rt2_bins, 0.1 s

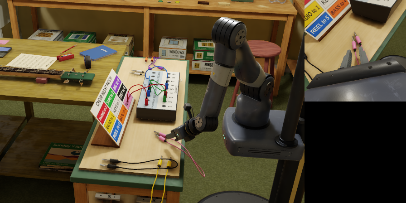R 396 120 64, 57 -51 -65, -66 -75 1, 24. Base. Camera 378 1486 998, 7 -87 -49, -100 -9 2

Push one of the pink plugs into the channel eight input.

0 128 128 128 128 128 128 198 128 128 128
